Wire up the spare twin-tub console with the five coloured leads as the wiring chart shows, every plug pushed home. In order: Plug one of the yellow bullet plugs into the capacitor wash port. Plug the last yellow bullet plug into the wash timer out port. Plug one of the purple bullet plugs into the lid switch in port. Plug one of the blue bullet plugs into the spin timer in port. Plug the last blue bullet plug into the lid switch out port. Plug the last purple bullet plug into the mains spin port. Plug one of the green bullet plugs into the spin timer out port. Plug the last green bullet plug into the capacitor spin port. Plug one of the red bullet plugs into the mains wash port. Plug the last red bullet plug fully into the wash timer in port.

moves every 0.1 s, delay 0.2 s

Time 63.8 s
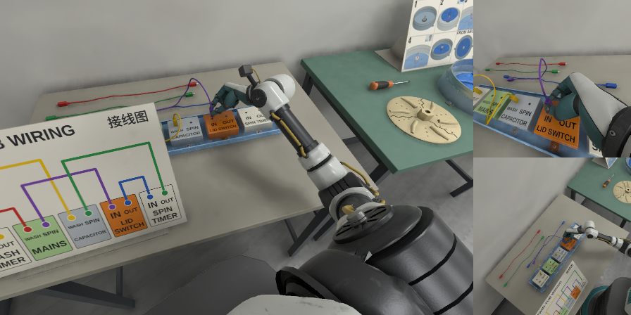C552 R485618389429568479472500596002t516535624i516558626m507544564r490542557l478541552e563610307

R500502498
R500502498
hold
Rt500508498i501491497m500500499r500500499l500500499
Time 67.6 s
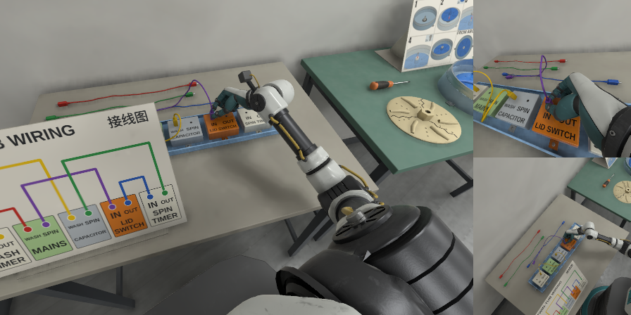C552 R485622389429568479472501596000t515538623i516559625m507545562r490543556l478541551e563611305

R500495498
hold
hold
R500497498t504525489i505472486
Rt502509497i502490497
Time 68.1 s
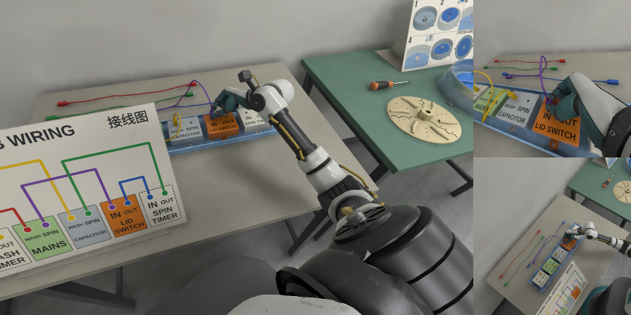C552 R485622388429568479472501596000t515537623i516559625m507545562r490543556l478541551e563611305

Rt500499500i500501500
R500498498t500497500i499503500
Rt500496500i499503500
hold
hold
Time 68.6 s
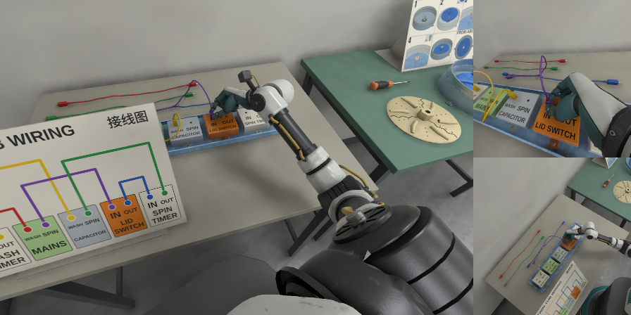C552 R485622389429568479472501596005t515534623i516563626m507545562r490543556l478541551e563611306

hold
R508491503t500495500i500502499m500500502r500500503l500499503
R517484507501501500500m500497505r500498506
R519474515502502501500t500496501m500499506r500499503l501497504
R516468521503504502500m500498505r500497504l501499504
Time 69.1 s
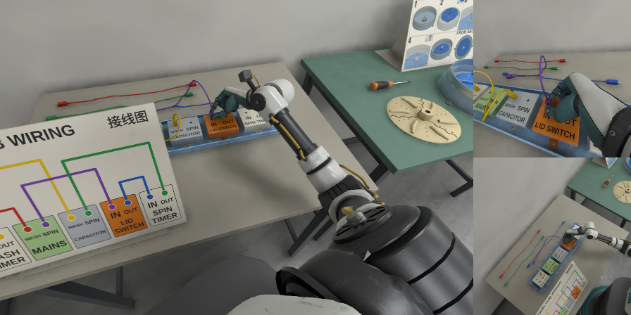C552 R488620390429568479472501596009t515530624i516564625m507545564r490543558l478541553e567607307

R511463532505508502500i499501501m500500506r500499505l501499504
R507465540505510502500
R505482544502511499500m499501504r500500502l500500502
R506502543498511496500r500500501
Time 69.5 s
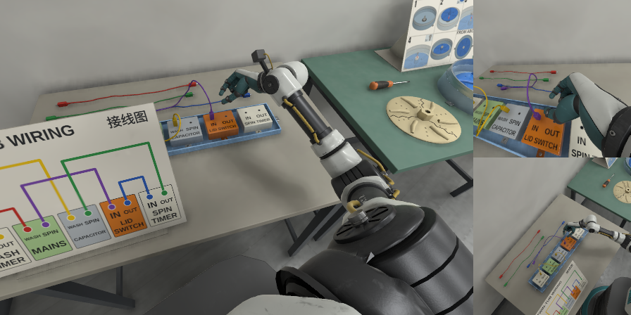C552 R493607401426567489481495598012t514528624i515566626m507543571r490540564l479539558e566601314

R505516534496509495500
R505520523498506496500m500500501
R504518514499504497500
R503513508499503497500
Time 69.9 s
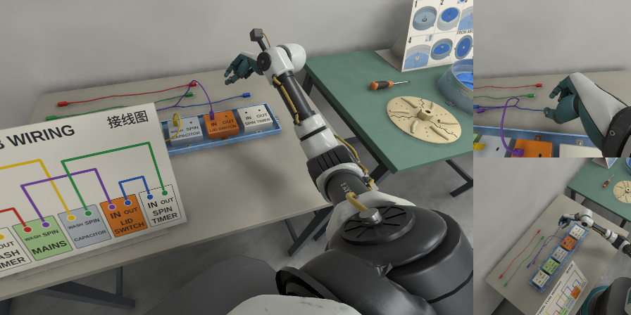C552 R496609418429570496493499600013t514528625i515567626m506544574r490540566l479539559e553600320

R502505502499502498500
R500500499
hold
hold
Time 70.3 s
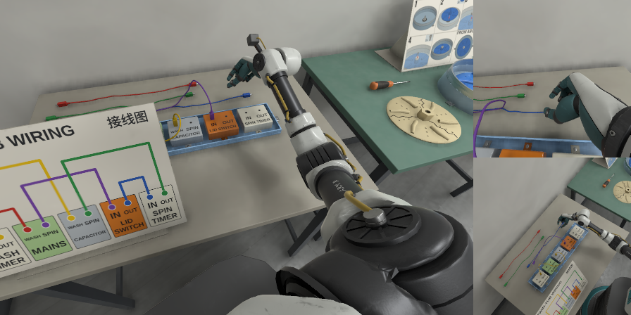C552 R498614422430572498497500600013t514528625i515566626m506543574r490540566l479539559e550600321

B499499503
B498496513
B496491527
B494487542
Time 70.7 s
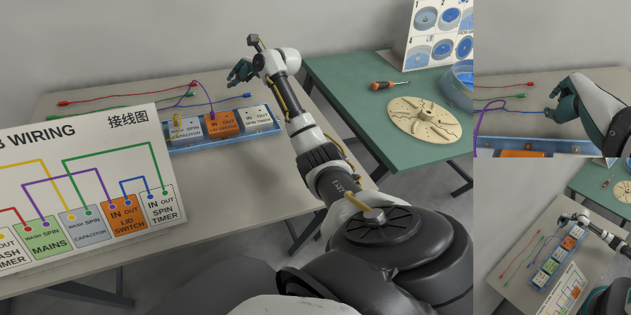C552 R498614422431572498497500600013t514528625i515566626m506543574r490540566l479539559e550600321

B493483554
B491480565
B491477570
B490476574
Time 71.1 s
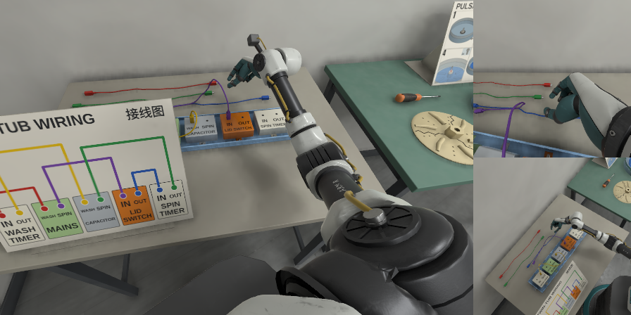C552 R498614422430572498497500600013t514528625i515566626m506543574r490540566l479539559e550600321

B490476575
B491478572
R499498498 B492480566
B492482557
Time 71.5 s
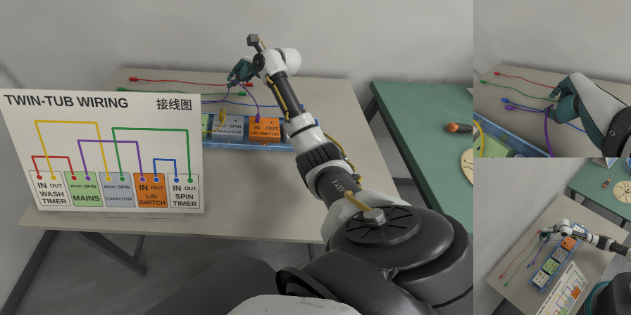C552 R497614422431572498497500600013t514528625i515566626m506543574r490540566l479539559e549600321

Rt501500500 B493486545
B496490532
B498494518
hold
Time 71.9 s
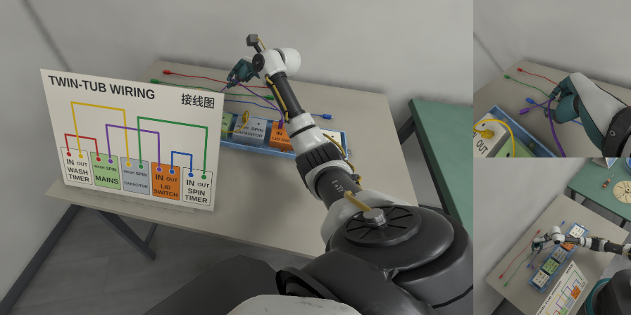C552 R497614422431572498497500600013t515527625i515566626m506543574r490540566l479539559e549600321

hold
hold
hold
hold
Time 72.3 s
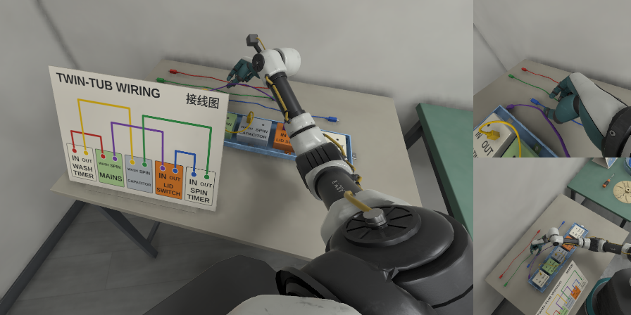C552 R497614422431572498497500600013t515527625i515566626m506543574r490540566l479539559e550600321

hold
hold
hold
R500498498
R502502498
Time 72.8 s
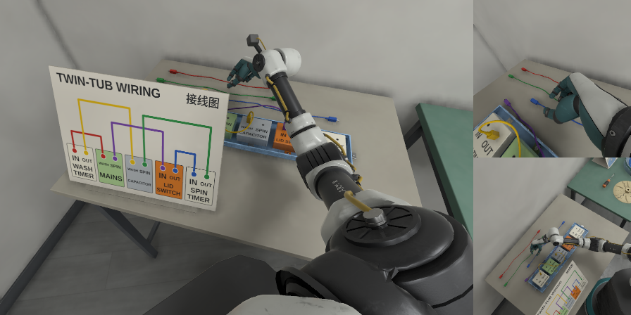C552 R498614422431572498497500600013t515527625i515566626m506543574r490540566l479539559e550600321

R504507498500501500500
R501512498
R497514498
R495512498
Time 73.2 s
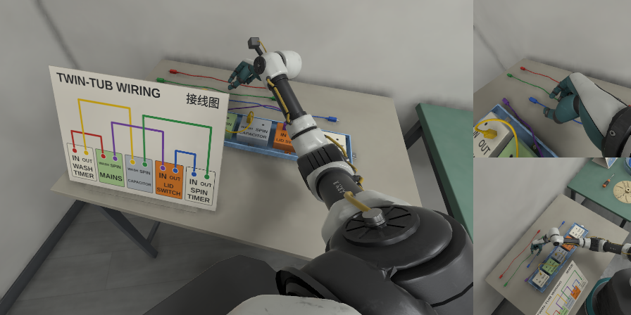C552 R499617422430572498498500600013t515527625i515566626m506543574r490540566l479539559e550601320

R496508498
hold
hold
hold
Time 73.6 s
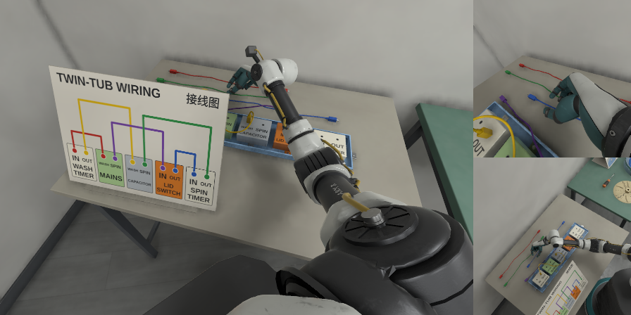C552 R497622421431572498498500600013t515527625i515566626m506543574r490540566l479539559e549603319

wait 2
B501501497
B503502489
B505503477
B508505464
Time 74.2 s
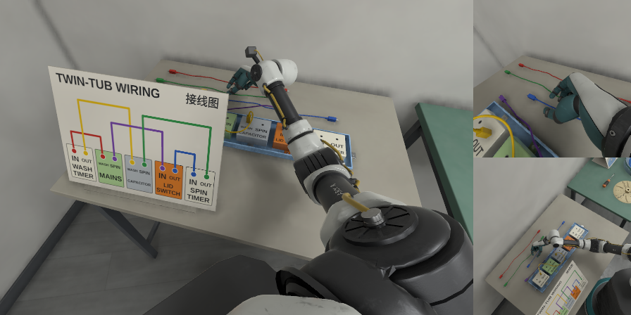C552 R497621421431572498498500600013t515527625i515566626m506543574r490540566l479539559e549603320

B511507452
B514509442
B516510435
B518510429
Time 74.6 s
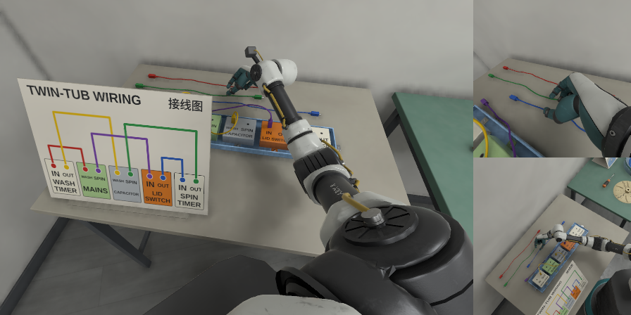C552 R497621422431572498498500600013t515527625i515566626m506543574r490540566l479539559e548603320

B519511424
B519511421
B519511421
B518510424
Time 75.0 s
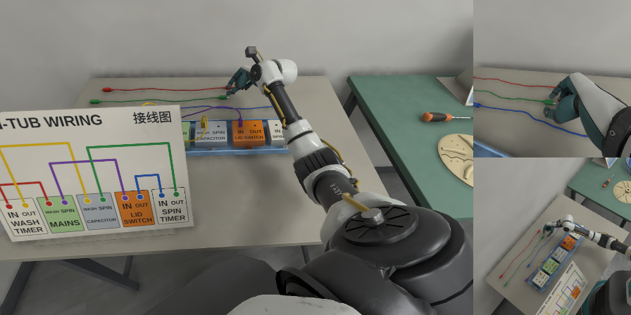C552 R497622422431572498498500600013t515527625i515566626m506543574r490540566l479539559e549603319

B518510426
B516510434
B514509440
B512507451
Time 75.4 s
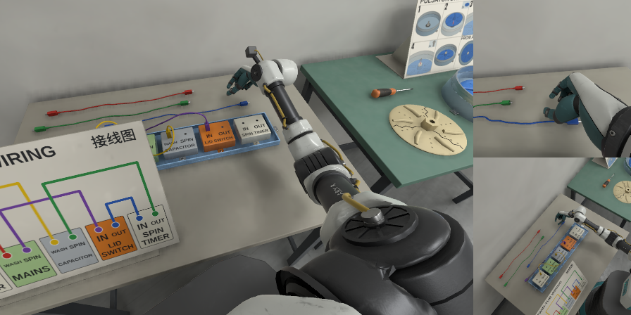C552 R497622421430572498498500600013t515527625i515566626m506543574r490540566l479539559e549603319

B509505462
B506504473
B503502486
hold
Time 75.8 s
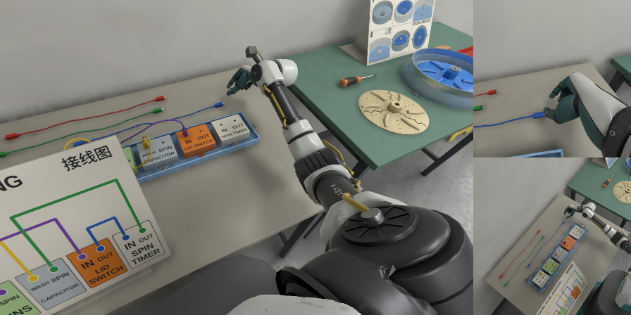C552 R497622421430572498498500600013t515527625i515566626m506543574r490540566l479539559e549603319

hold
R499498498500500499500 B500500500
R495497498501498495500
R491496497503496489500
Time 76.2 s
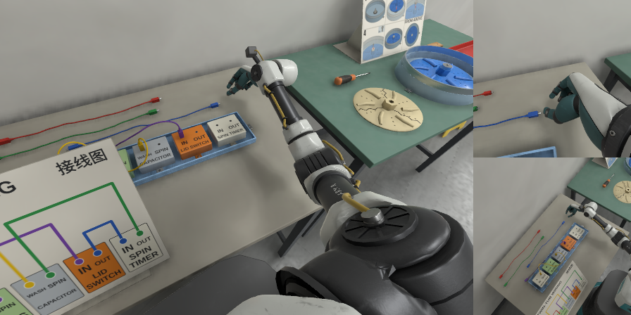C552 R497622421431573498498500600013t515527625i515566626m506543574r490540566l479539559e549603319

R487495497505495483500
R484495496505494480500
R481494494506493476500
R479493492507491472500
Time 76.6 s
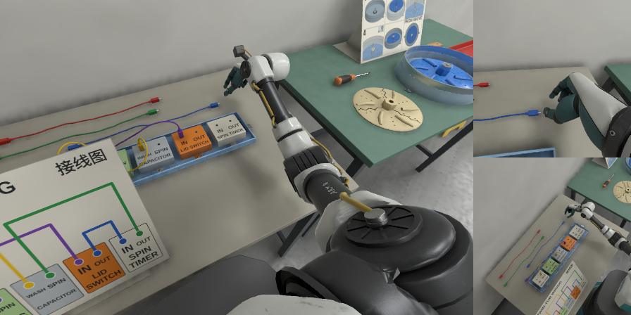C552 R493621421448585498490496599013t515527625i515566626m506543574r490540566l479539559e539603321

R477492490507491471500
R476491490507491471500
R477493489506492470500
R479495489506493469500
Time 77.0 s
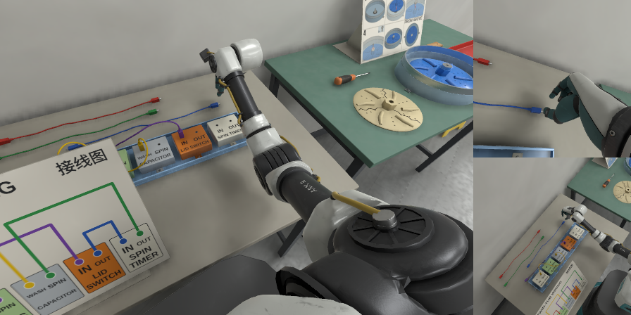C552 R485619418486599503475494597013t515527625i515566626m506543574r490540566l479539559e520601321

R480495489506492470500
R480494490506492470500
R481494490505492472500
R482494490505493475500
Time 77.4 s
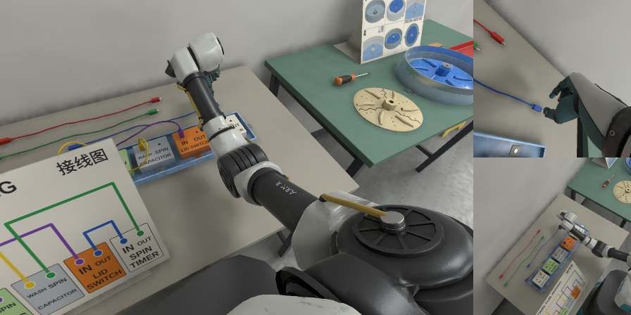C552 R479618414529595512463500593013t515527625i515566626m506543574r490540566l479539559e502597317

R487498492504494479500
R490503493503495483500
R496508496502496490500
R501511498501498496500
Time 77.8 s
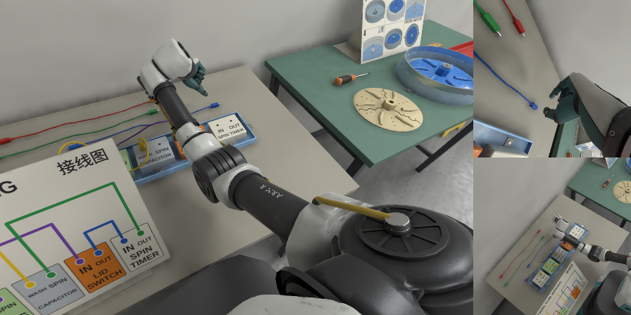C552 R473617412555581520455508589013t515527625i515566626m506543574r490540566l479539559e493595313

hold
R501501499
hold
hold
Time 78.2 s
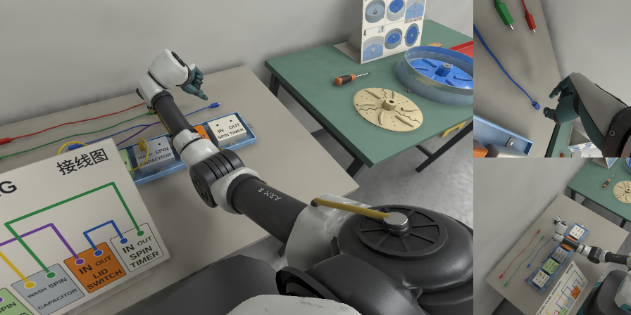C552 R474620412558578522454509588013t515527625i515566626m506543574r490540566l479539559e493596312

R500498499
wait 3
R505505501
R511512504
R514518505
R513519504
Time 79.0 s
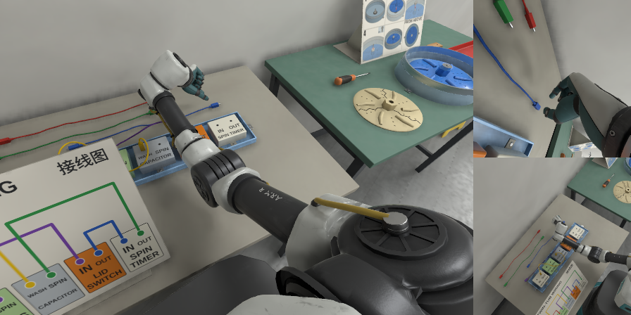C552 R476623413558578522454509588013t515527625i515566626m506543574r490540566l479539559e495597313

R511518502
R509515502
R505511501
R503508500
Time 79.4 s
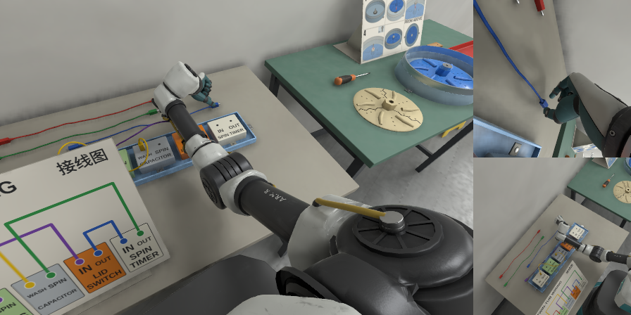C552 R481631415558579522454509588013t515527625i515566626m506543574r490540566l479539559e498600313

hold
R501499498
hold
Ri501499499
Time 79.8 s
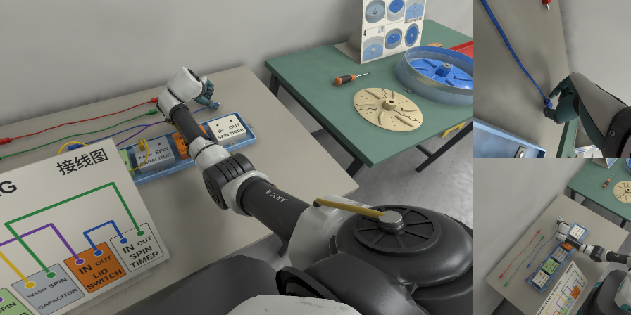C552 R482634415558579522454509588013t515527625i515567626m506543574r490540566l479539559e499600313

R500499499t500506500i501492499
Ri501493500
Rt500505500
Rt500505500i501494500
Rt500505500i501493500
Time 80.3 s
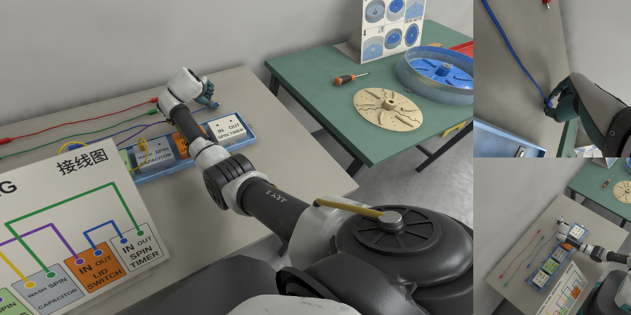C552 R482634415558579522454509588005t515532625i515561626m506543574r490540566l479539559e499600313

Rt500501499i501495499
Rt500505498i501493497m500500499
Rt501510497i502490496m500500497r500500497l500501498
Rt501514496i502488496l501500497
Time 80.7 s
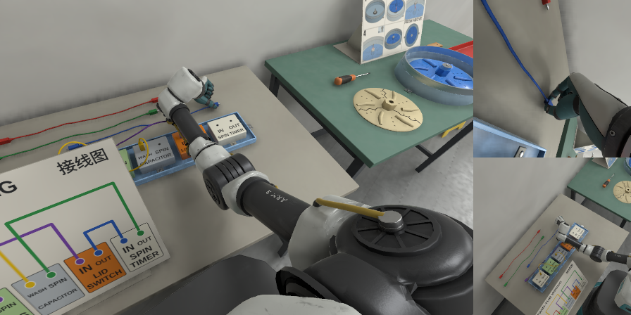C552 R482633415558579522454509588003t515533625i516559626m506543574r490540566l479539559e499600313

Rm500500497r500500497l501501497
Ri502488496m500500497r500500497l501501498
Rm500500497l500500498
Rm500500497r500500497l500500498
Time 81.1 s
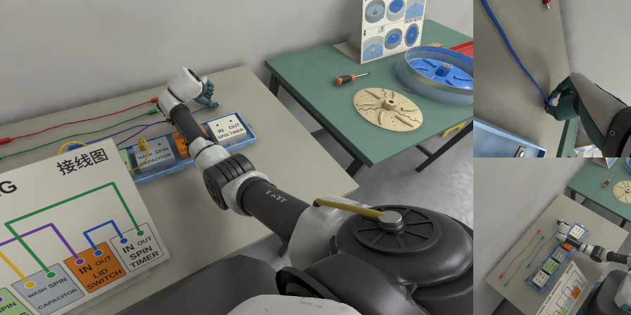C552 R482634415558579522454509588001t515535624i516558626m506544570r491540562l479540556e499600313

R500497499
R501488499m500500497r499500497l500501498
R503477498501501502500t502511496i502489496m500500497l500501498
R509468497502503508500t501507498i501493498m500500497r500501498l500501498
R516467496501505515500t501506498i500494498m500501498r500502499
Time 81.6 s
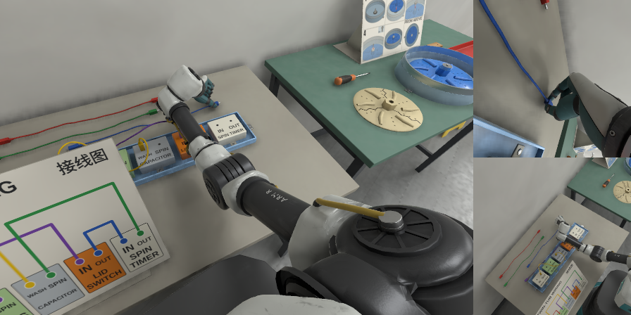C552 R482629415557579522455508589001t515535624i516558626m506544566r490540558l478541553e499600313

R521471497501505522500i501494498m500501500r500502500l500500501
R521479497501504526500t501508498i501492498l500500501
R519485501499502528500t501507498i501493498
R516488506498500529500m500499500
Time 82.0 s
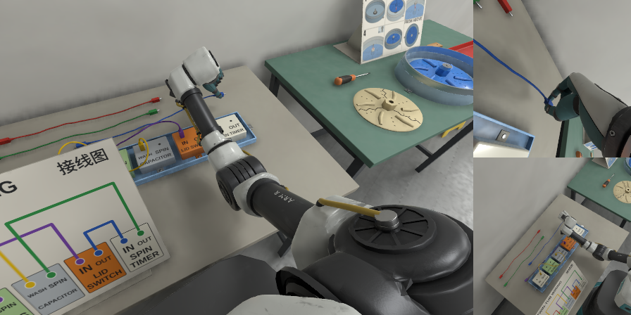C552 R489619414533592521460494592002t515535624i516558626m506545565r490542558l478541553e510605314

R514488509497498529500t501508498i501492497
R513486510496497528500t501509498i501491497m500500499l501500499
R514481509495497527500t502510497i502490497r500500499
R514478506495496525500t502512496i502489496m500501498r500501498
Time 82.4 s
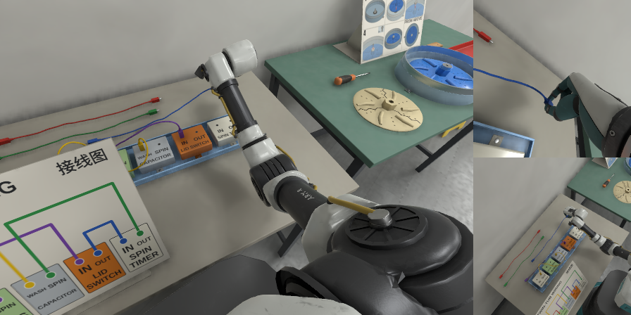C552 R494615417493598517464482591002t515535624i516558626m506544565r490542558l478541552e529605319

R513477501494494524500t502513496i502487496
R512479494492493522500i502487495l500501499
R509486483489491520500
R503494473486489519500
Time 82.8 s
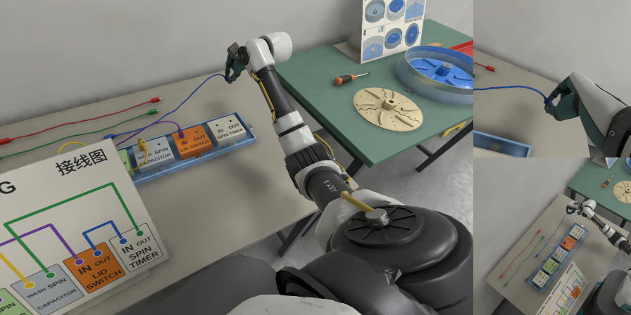C552 R498606418459591506464478591002t516535624i516558626m506545563r490543556l479542551e548600322

R498503462482487517500
R495509455480486515500
R494512454481486512500
R493514457483488510500
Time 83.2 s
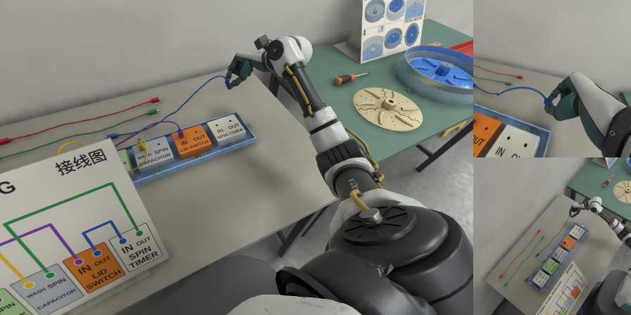C552 R497607403440576477453489587002t516535624i516558626m506545563r490543556l478542551e563596319

R492516464487491507500
R492518473491494505500
R494516484495496502500
R496513491498498501500t501508497i501491497
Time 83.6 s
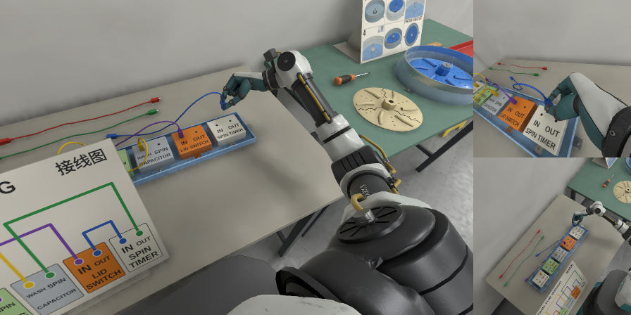C552 R494613387436563455442499581002t516535624i516558626m506545563r490543556l478542551e569598315

R498506496t501505498i500495498r500500501l500499501
R499501498m500499502r500499502
Rt501506499l500499502
Rm500499502
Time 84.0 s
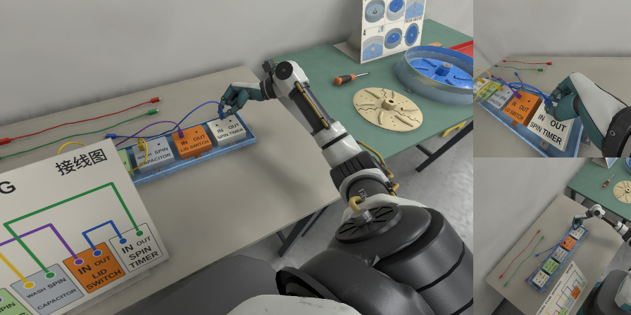C552 R493617385437561453441500580003t516534624i516558625m506545564r490543557l478541552e568600314

hold
hold
R496500496t501507498i501493498m500500501r500500501
R493502493499500501500t501508498i501492498r499500500
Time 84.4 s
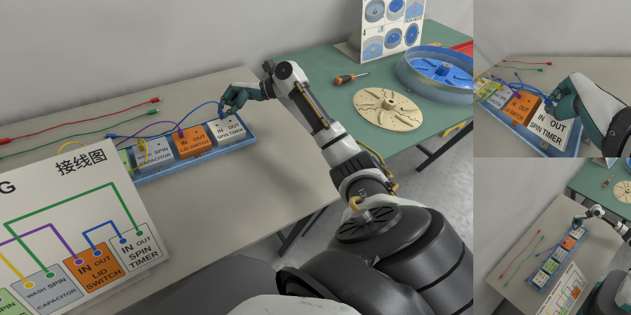C552 R493617385437562453441500580002t516535625i516559625m507544565r490542558l478541553e568600314

R491503492498500502500m500500499l501500499
R491502492i501491498m500501498r500500499
R494502494
R498502497
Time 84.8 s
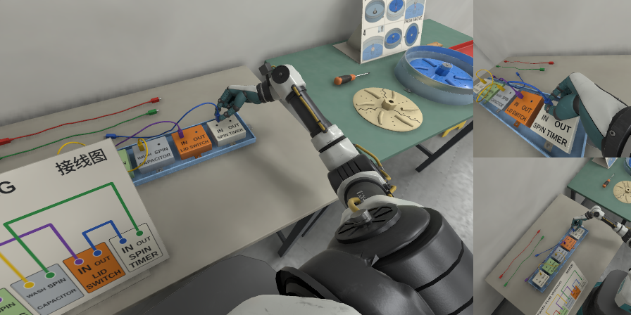C552 R489618383436560452441500580002t516535625i516559626m507544565r490542558l478541552e567602313

R500502499
R500502499
R500502499
R500502498t501509497i502491497r500501499
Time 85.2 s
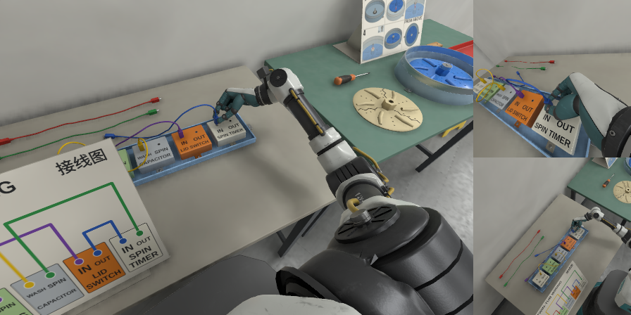C552 R489620383435559452441500580002t516535625i516558626m507545564r490542558l479541552e567602313

Rt501511496i502489496m500500499l500501499
R500501498t501513496i502487496r500501499
Rt501514495i502486494
Rt500515495i502484494
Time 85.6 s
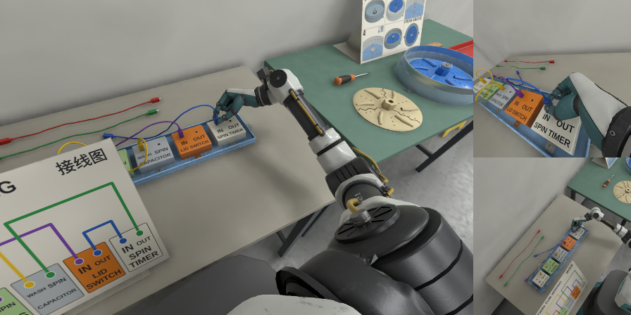C552 R489620383435559452441500580002t517535624i516558626m507545563r490543557l478542551e566603313

Rt501517494i503483493
Rr499500499
hold
hold
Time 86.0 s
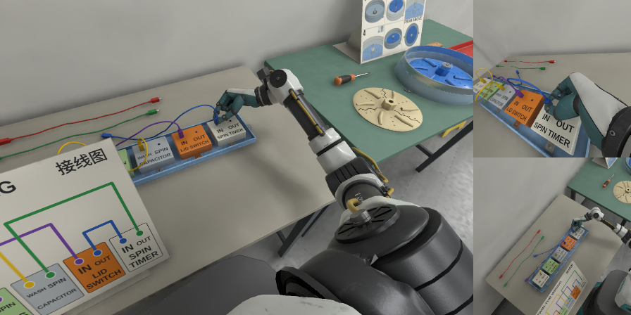C552 R489620383435559452441500580001t517536624i517558626m507545563r490543556l478542551e566603313

R499500499
R499500500
R499500500500500500500
hold
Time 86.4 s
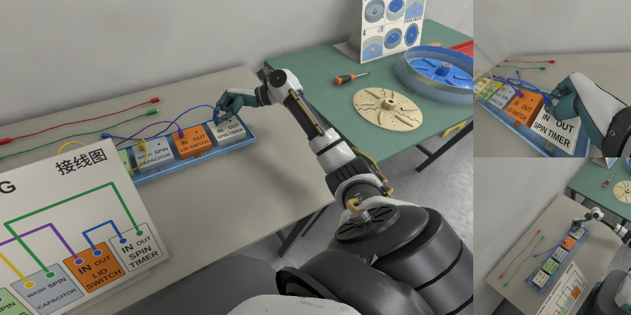C552 R489620383435559452441500580001t517535624i517558626m507545563r489543556l478542551e566603313

hold
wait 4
R499497499
R500495499
R500494498t499514495i501485494
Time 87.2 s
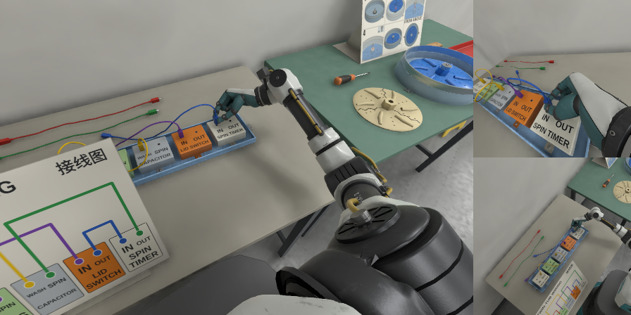C552 R489620383435559452441500580001t517535624i517558626m507545563r489543556l478542551e566603313

R501496498t499509497i501490497m500500499
R501499498t500507498i501492498
R501501499m500500501
R500501499m500500501
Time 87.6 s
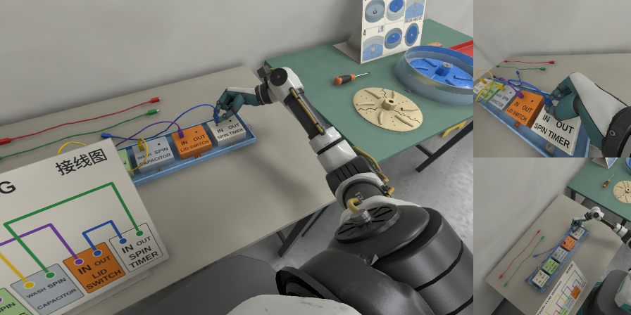C552 R489619383435559452441500580002t516535624i516558626m507545562r489543556l478542551e567602313

R500501498i501491497
R500503498
R500503498t500510497i501490496
Rt500512496i501488496
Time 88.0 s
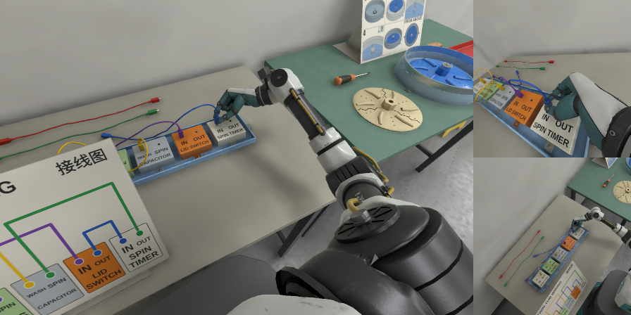C552 R489620383435559452441500580002t516535624i516558626m507545563r489543556l478542551e567602313

R500502498t500513495i502487495
Rt500515495i502485495
Rt500516495i503483494m500500499
Rt500516494i503482493
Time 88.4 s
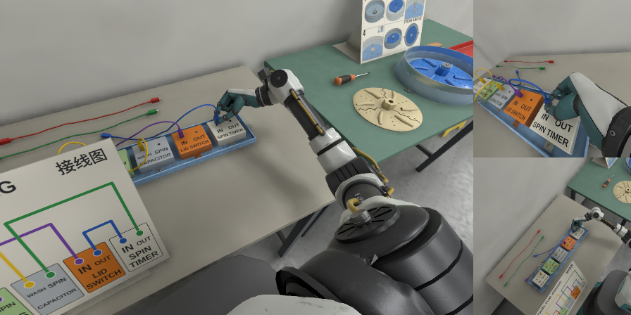C552 R490621383435559452441500580001t517536624i516558626m507545563r489543556l478542551e566602313

hold
hold
R499501499
R499501500
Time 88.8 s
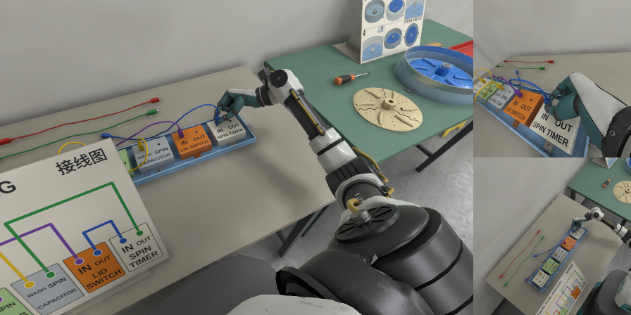C552 R490621383435559452441500581001t517536624i516558626m507545563r489543556l478542551e566602313

hold
R500501499
hold
hold
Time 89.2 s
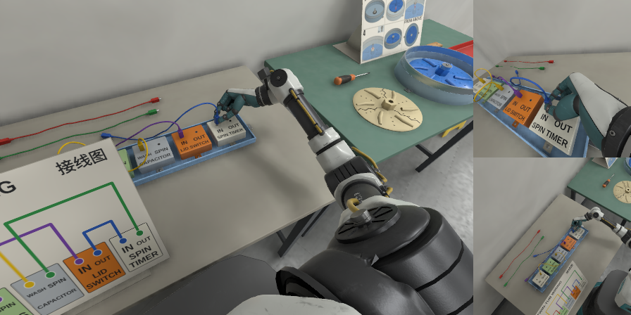C552 R489621384435559452441500580001t517536624i516558626m507545562r489543556l478542551e566602313

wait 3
R499501497501500499500t500524491i505475489
R499501495502500498500t501527488i506472486
R499503496502497498500t501528488i506471486
R499504497501494498500i506471485
